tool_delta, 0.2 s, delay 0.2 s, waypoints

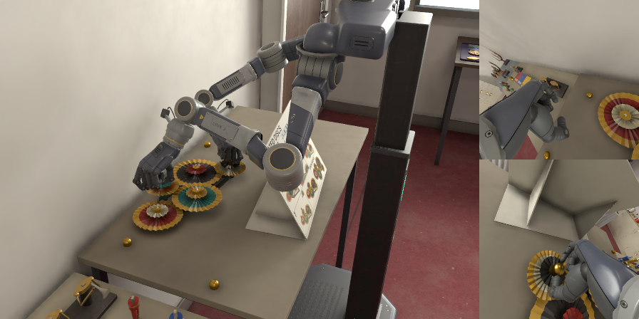R -35 871 1477, 0 100 0, 70 0 -72, 19, tips 17 23 106, 17 71 108, 7 44 74, -10 40 66, -21 39 58. L -228 732 1100, 1 100 0, 83 -1 56, 19, tips 16 -23 107, 17 -71 108, 6 -43 74, -10 -40 66, -21 -39 59. Base. Camera 1735, 0 50 86, 100 0 0

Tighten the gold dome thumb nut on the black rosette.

R501499501500500500497t500503500i500498500m500500500r500500498l501500500 L501501500500500500501t500500500i500499500m500499499r500500500l501500499 B500500500
